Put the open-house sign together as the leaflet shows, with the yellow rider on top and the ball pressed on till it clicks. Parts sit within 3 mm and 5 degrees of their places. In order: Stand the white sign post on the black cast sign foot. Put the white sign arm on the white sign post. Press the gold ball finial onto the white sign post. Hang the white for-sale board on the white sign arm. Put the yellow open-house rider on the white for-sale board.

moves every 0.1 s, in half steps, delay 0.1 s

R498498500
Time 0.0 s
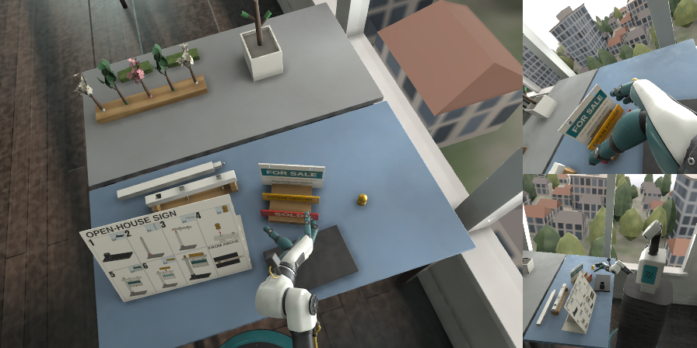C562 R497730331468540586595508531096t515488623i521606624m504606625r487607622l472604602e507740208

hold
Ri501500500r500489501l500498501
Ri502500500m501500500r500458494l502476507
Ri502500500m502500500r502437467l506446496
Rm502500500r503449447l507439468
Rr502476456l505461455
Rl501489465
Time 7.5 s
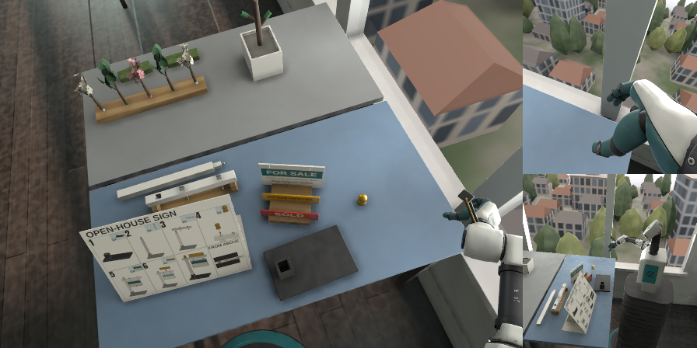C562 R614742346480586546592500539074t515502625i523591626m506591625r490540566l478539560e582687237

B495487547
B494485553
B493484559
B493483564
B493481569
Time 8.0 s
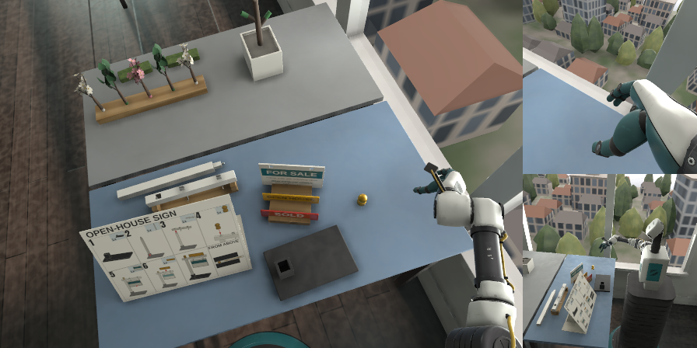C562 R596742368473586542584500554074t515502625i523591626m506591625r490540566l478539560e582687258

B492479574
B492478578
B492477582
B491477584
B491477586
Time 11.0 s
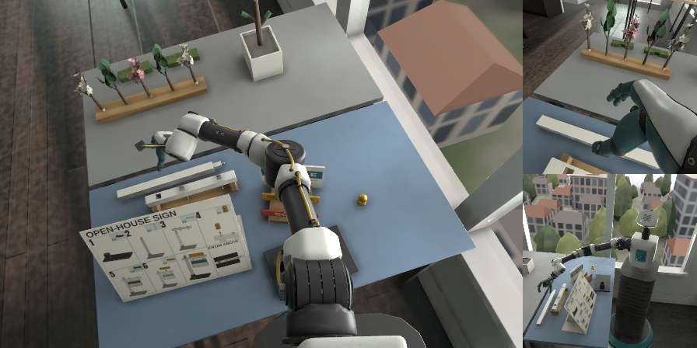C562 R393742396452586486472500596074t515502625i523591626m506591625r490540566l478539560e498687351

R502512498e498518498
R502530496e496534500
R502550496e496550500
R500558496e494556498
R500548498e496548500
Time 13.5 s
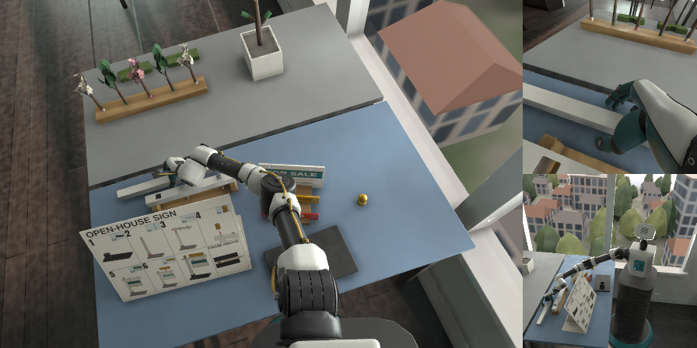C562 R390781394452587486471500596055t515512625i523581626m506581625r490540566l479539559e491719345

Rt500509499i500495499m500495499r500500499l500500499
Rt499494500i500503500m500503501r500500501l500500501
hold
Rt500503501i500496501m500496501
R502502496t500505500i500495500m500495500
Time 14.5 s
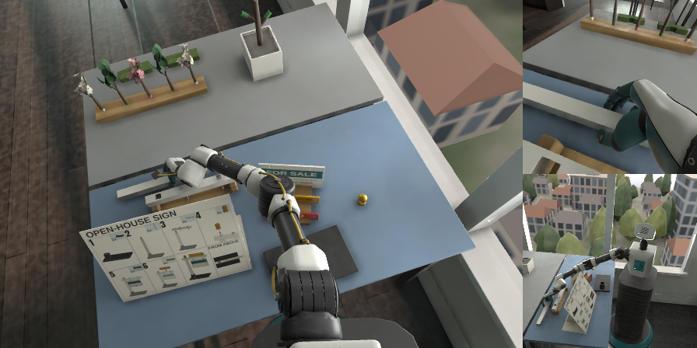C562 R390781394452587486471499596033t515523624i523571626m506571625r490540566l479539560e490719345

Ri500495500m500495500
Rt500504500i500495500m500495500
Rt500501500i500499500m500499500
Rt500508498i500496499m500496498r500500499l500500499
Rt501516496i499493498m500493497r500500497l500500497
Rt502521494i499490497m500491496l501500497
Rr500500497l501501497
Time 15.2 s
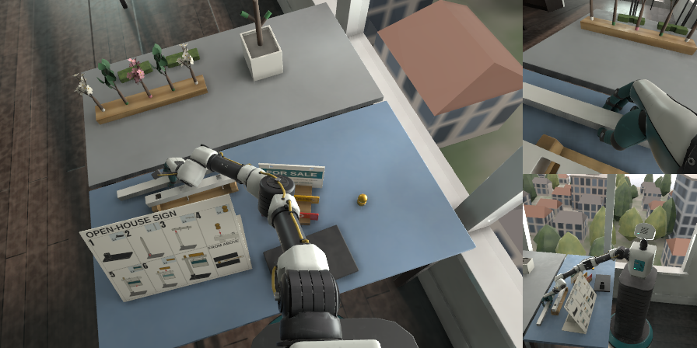C562 R390781394453587486470499596025t515526624i524566625m506566625r490540563l479539557e490719345

Rt502521494i499490497m500491497r500500497l501501497
hold
R502492494r500500497l500500498
R502478494l500500498
R502456496r500501497l500500498
R502434498t502519495i499492498l500501498
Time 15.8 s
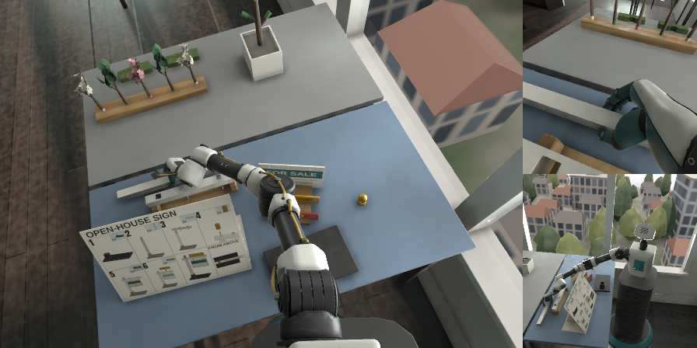C562 R390780394453587485471500596025t515526624i524566625m506566625r490540559l479540553e492718347

R504428498t502521494i499491497r500501498
R504436496r499501498l500501499
R504454496l500501499
Rr499501499
R502490498
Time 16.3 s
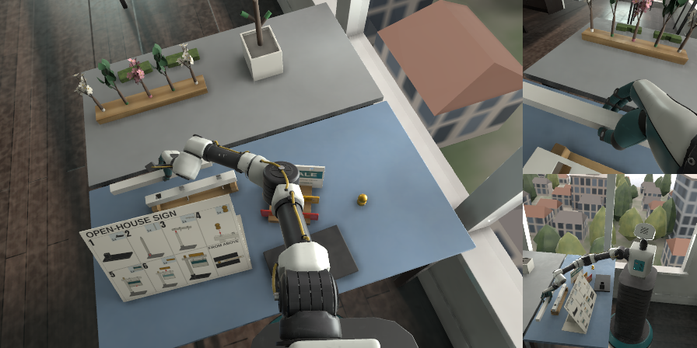C562 R390767394452587486471500596025t515526624i524566625m507566625r490542557l478542551e495710351

hold
hold
R506472494492504495500
R509446487481508491500
R514412479469514486500
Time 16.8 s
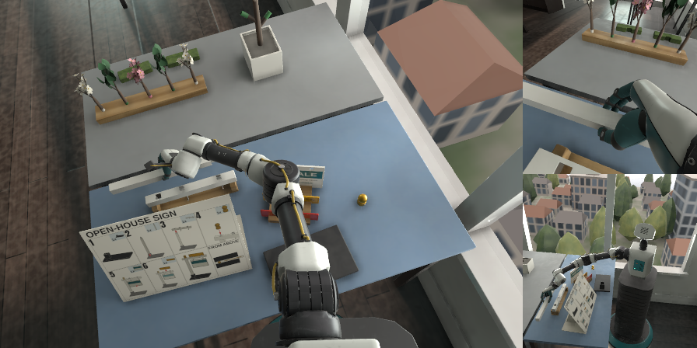C562 R390765394454587483473504596025t515526624i524566625m507566625r490542556l478542551e494708352

R521396466461520483500
R529382454452526482500
R534378443446528480500
R539382433444530482500
R540386425442534482500
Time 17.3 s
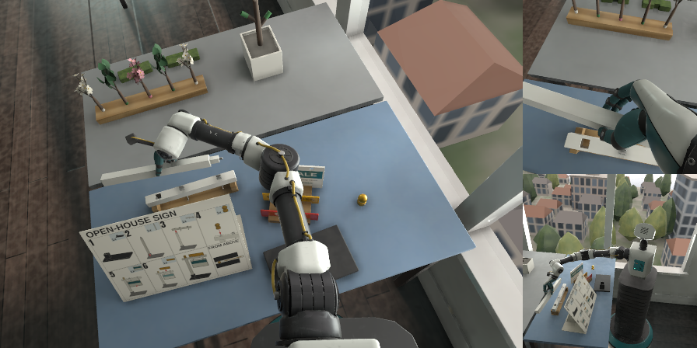C562 R396740384460583461494540591025t515526624i524566625m507566625r490542556l478542551e493694355

R540394417442536482500
R535400409441538485500
R531410403441538485500t503520494m499490496r500501499
R526418400442538482500
R520430398444536482500
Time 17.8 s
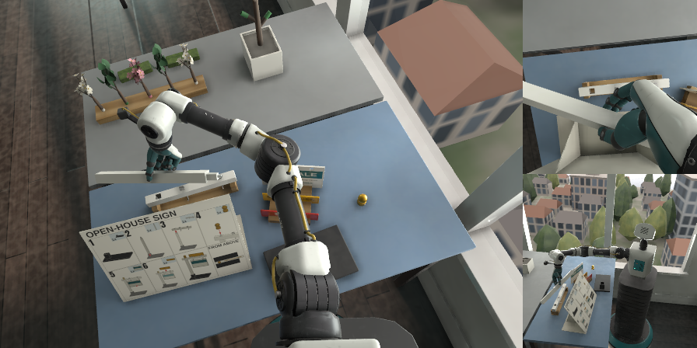C562 R403716363454564439526576560025t516526624i524566625m506566625r490543556l478542551e492689356

R514440401447534484500
R509450411453532486500
R506458425461526487500
R504468442471518488500
R501478458479512492500
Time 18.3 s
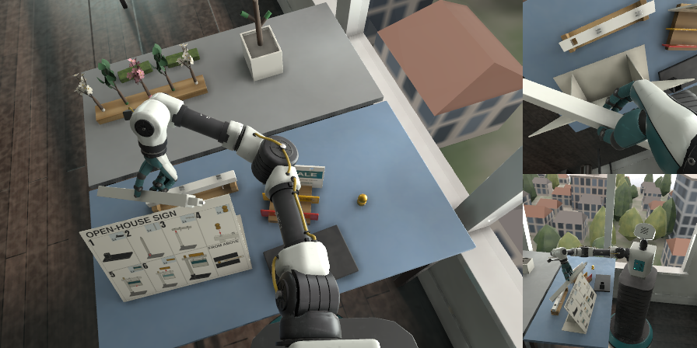C562 R406704342444546432547586520025t516527624i524566625m506566625r490543556l478542551e491691355

R500486478488506497500
hold
hold
hold
R502496496
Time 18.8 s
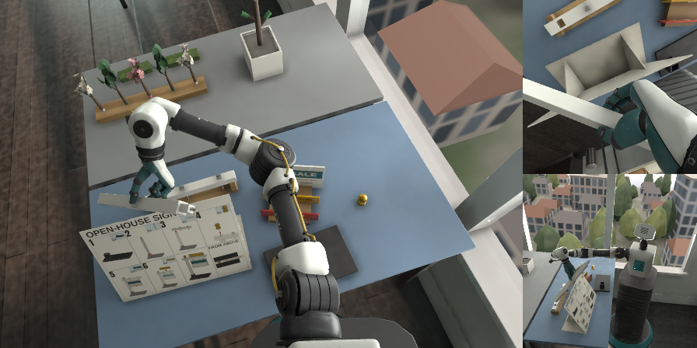C562 R405702338442543431550586511025t517527624i524566625m506566625r490543556l478542551e490691355

B497499497
B489498489
B478497476
B466496462
B455494450
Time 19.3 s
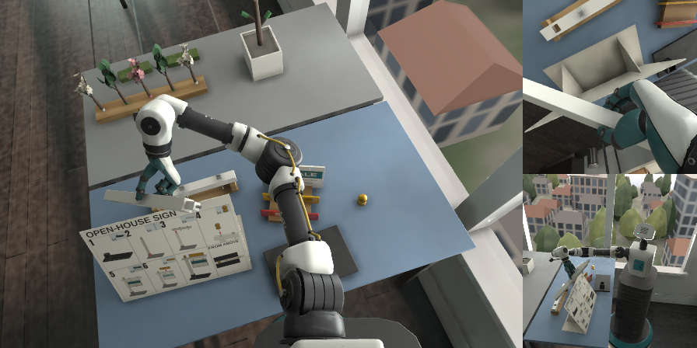C562 R415702344439543433551586509025t517527624i524566625m506566625r490543556l478542551e507691358

B447493441
Rt500520494i498489497 B441493434
B436494429
B435494428
B437494430
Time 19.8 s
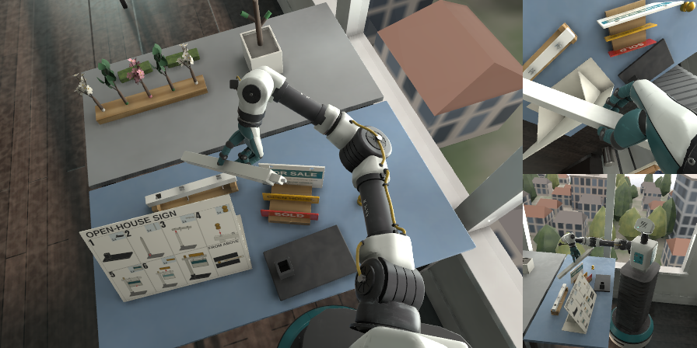C562 R474702366426543448551586498025t516527624i524566625m506566625r490543556l478542551e566691358

B440494433
B447494441
B456494451
B467495462
B478497475
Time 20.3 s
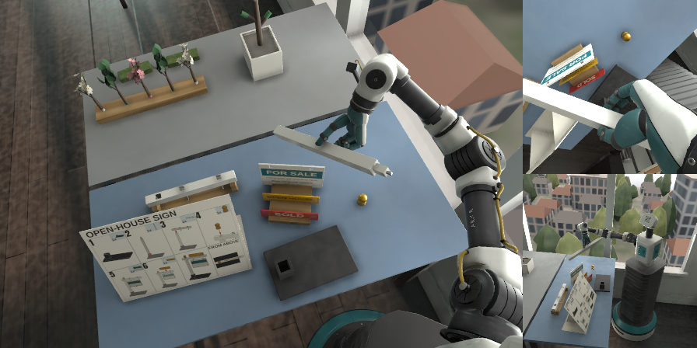C562 R532701373416542465549586487025t516527624i524566625m506566625r490543556l478542551e616692348

B490499488
hold
hold
hold
hold
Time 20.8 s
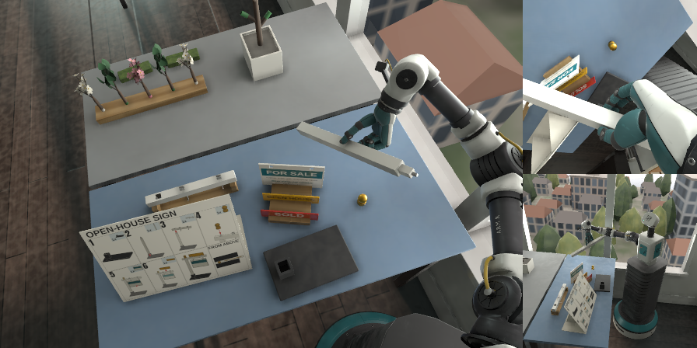C562 R538702373415543468549586485025t516527624i524566625m506566625r490543556l478542551e621692346

hold
hold
hold
hold
hold
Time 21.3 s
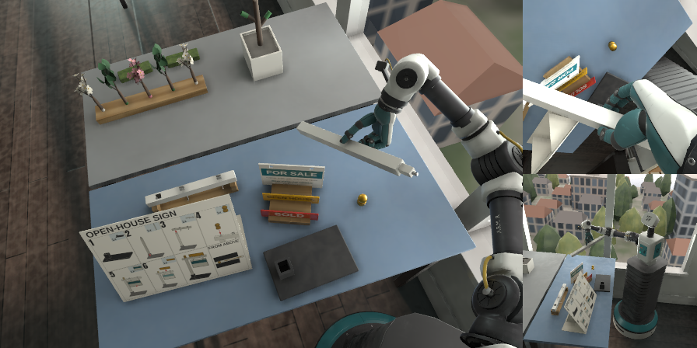C562 R539702373415543468549586485025t516527624i524566625m506566625r490543556l478542551e621692346

hold
R489496476490506499500
R473496453476514500500
R457496425459520496500
R444494410448524494500
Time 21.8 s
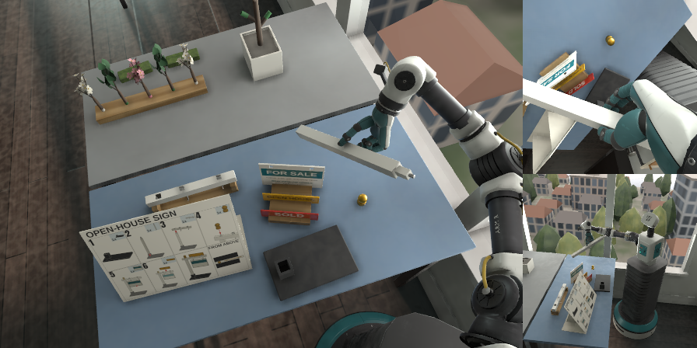C562 R536702368414540469548584474025t516527624i524566625m506566625r490543556l478542551e619695346

R436492398438526491500
R430492396433526487500
R428492397431524484500
R426494401430522482500
R424496402428520479500
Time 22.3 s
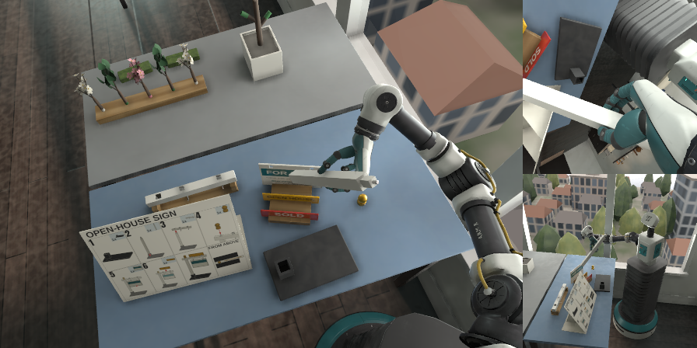C562 R520701345411533468545552428025t516527624i524566625m506566625r490543556l478542551e602714343

R424500404429518478500
R424508409433516475500t499520494i499490498
R428522418437514478500
R446546438449510481500
R466564460468506488500
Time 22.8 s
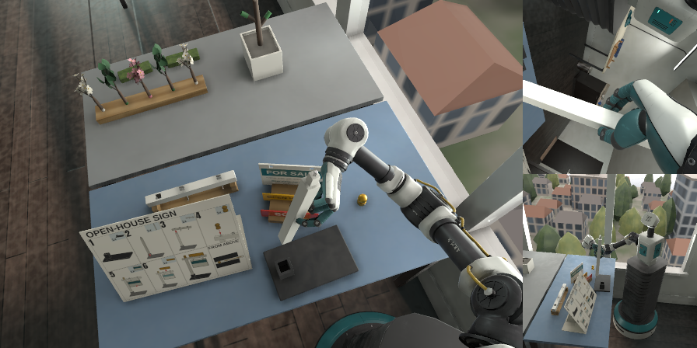C562 R501704323413531463538496408025t515527624i524566626m506566625r490543556l478542551e585732331

R487564480484504494500
R497550492
R501528497500500500500
hold
hold
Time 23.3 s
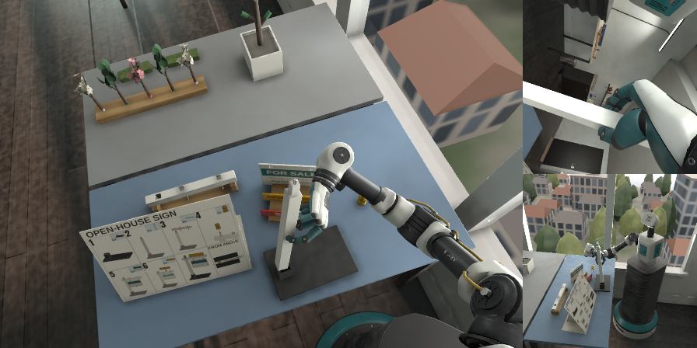C562 R498716320413531461536485408025t515527624i524566626m506566625r490543556l478542551e586738326

hold
hold
hold
R503496498
R503496498
R503496498
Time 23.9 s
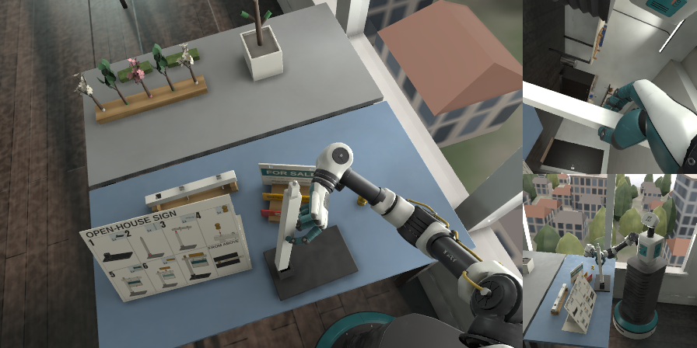C562 R499716320413531461536485408025t515527624i524566626m506566625r490543556l478542551e587737326

hold
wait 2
R502496496499500498500
R502498496496500498500
R502498496496500498500t501520494
hold
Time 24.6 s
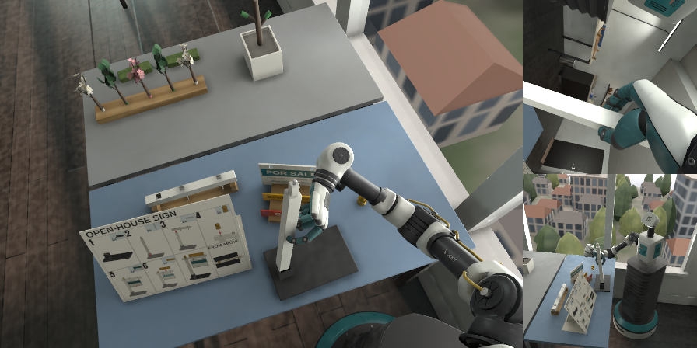C562 R499716320414531461536483408025t515527624i524566626m506566625r490543556l478542551e587738326

hold
R501504497500502500500
R501512497498502501500
R501516497
R501510497
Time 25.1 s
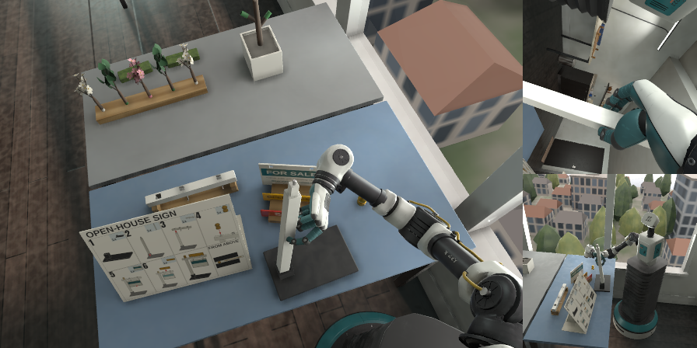C562 R499719320413531461535482408025t515527624i524566626m506566625r490543556l478542551e588739325

R503506498
hold
R506498498
R507496500
R508496502
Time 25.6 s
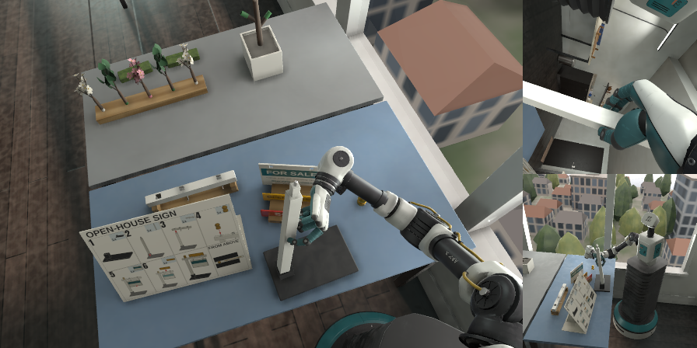C562 R500720320413531461535482408025t515527624i524566626m506566625r490543556l478542551e589739325

R508496504
R506496508
R501496509502500499500
R496494501505500497500
R492492488510500493500
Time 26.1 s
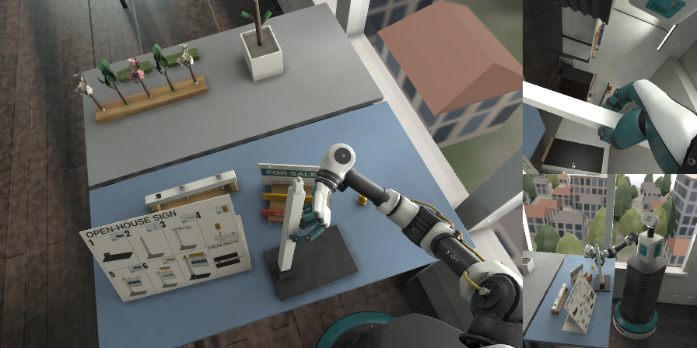C562 R500720322413532461535483408025t515527624i524566626m506566625r490543556l478542551e589738326

R488492472516500492500
R484494462522500490500
R482498459522500490500
R483500461518500490500
R485502464516500492500
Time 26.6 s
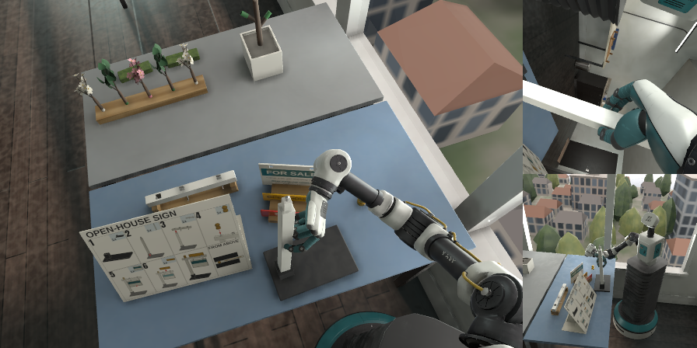C562 R496721314416544468534495406025t516526624i524566626m506566625r490543556l478542551e583738325

R487502466514500493500
R492500477
hold
hold
hold
R501512497500498500500
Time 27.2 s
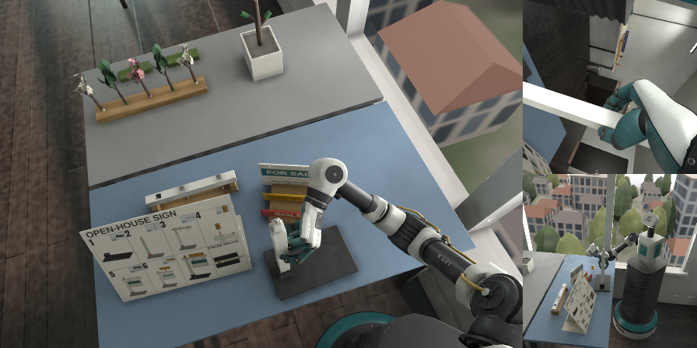C562 R495721311418548470534499406025t515527624i524566626m506566625r490543556l478542551e580739323

R499528496501496502500
R501540494
R502540496i498489496
R501536497
R501528497
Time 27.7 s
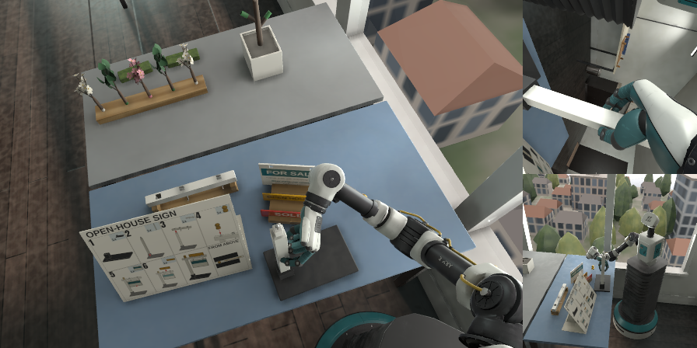C562 R495730310418548469535499406025t515526624i523566625m506566625r490543556l478542551e582742320

R501520497
R501514497
hold
hold
R502498499
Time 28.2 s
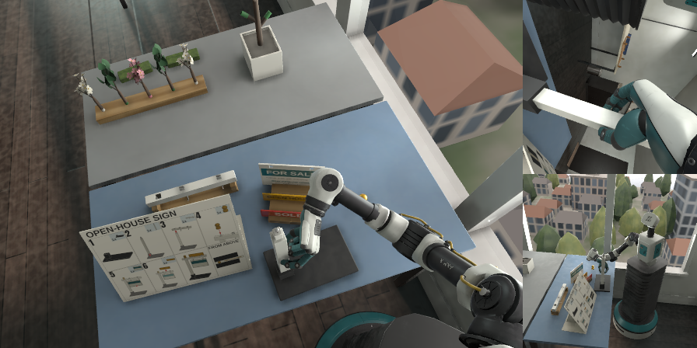C562 R495734311418547469535499406025t515526624i523566625m506566625r490543556l478542551e583744319

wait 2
R501498497t501510498i500495499m500495498
Rt501500500i500499500m500499500
Rt500498500i500502500m500502500
Rt500496500i500504500m500504500
Rt500491500i500511500m500512500r500499502l500499501
Rt500488500i500514500m500514500r501497503l500499503
Ri500510500m500510500r500498506l500499503
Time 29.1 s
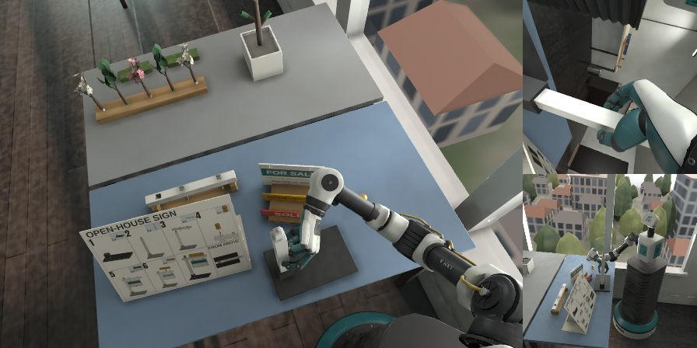C562 R494734311418548469535499406045t514517625i523577625m506577626r490541557l478541552e583744319

Rt500495500r500499504l501498506
hold
Rr500500502l500500503
Rr500500502l500500502
Rr500500502
Rr500500502
Rr500500502
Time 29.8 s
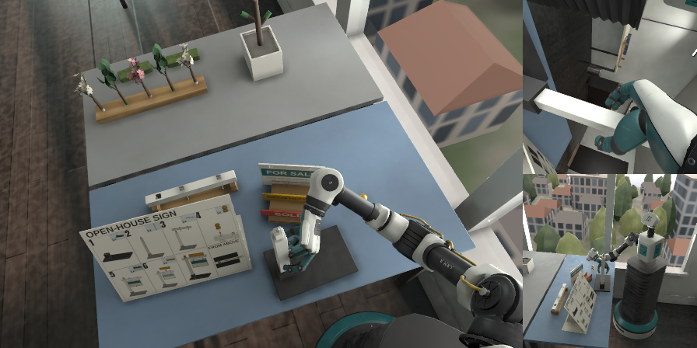C562 R494734311418548469535499406054t514512624i523581625m506581626r490540565l478539559e583744319

Rr500500502
R503496498t501495500i500506500m500506500
R522490504t501491500i500510500m500510500
R545482513
R568474522502500499500
R581472530504498499500t500498500
R590470548513494501500
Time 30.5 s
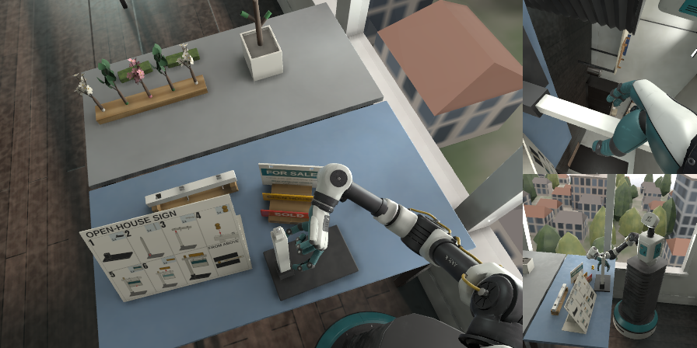C562 R504731314418548469535500406073t515503625i523591625m506591626r490540566l478539559e596739325

R596470568523486502500
R597470587536480503500
R591474600547474505500
R584480610557470505500
R577484617559468506500
